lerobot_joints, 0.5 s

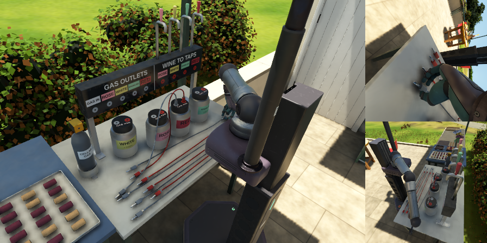R joints 39 94 -32 36 28 92 119, 401 -388 21, 18 42 -89, -98 11 -14, 21, tips 14 28 124, 24 64 125, 6 63 124, -10 42 58, -22 41 52. Torso joints 770. Base. Camera -288 766 993, 53 -57 -62, -70 -71 5
{"j1.pos": 38.9, "j2.pos": 94.0, "j3.pos": -31.9, "j4.pos": 35.6, "j5.pos": 28.0, "j6.pos": 92.5, "j7.pos": 118.7, "grip.pos": 22, "thumb_x.pos": 14.2, "thumb_y.pos": 28.0, "thumb_z.pos": 124.2, "index_x.pos": 24.1, "index_y.pos": 64.3, "index_z.pos": 124.7, "middle_x.pos": 5.8, "middle_y.pos": 63.3, "middle_z.pos": 124.2, "ring_x.pos": -9.6, "ring_y.pos": 41.5, "ring_z.pos": 57.9, "little_x.pos": -22.1, "little_y.pos": 40.9, "little_z.pos": 52.4, "t1.pos": 770.2, "forward.pos": 0.0, "left.pos": 0.0, "turn_left.pos": 0.0}

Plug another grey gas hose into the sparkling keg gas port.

{"j1.pos": 31.6, "j2.pos": 88.3, "j3.pos": -34.0, "j4.pos": 49.8, "j5.pos": 27.2, "j6.pos": 79.8, "j7.pos": 119.9, "grip.pos": 22, "thumb_x.pos": 14.3, "thumb_y.pos": 28.1, "thumb_z.pos": 124.2, "index_x.pos": 24.2, "index_y.pos": 64.9, "index_z.pos": 124.7, "middle_x.pos": 5.8, "middle_y.pos": 64.1, "middle_z.pos": 125.1, "ring_x.pos": -9.8, "ring_y.pos": 40.8, "ring_z.pos": 59.5, "little_x.pos": -21.5, "little_y.pos": 40.6, "little_z.pos": 54.1, "t1.pos": 770.2, "forward.pos": -0.1, "left.pos": 0.0, "turn_left.pos": 0.0}
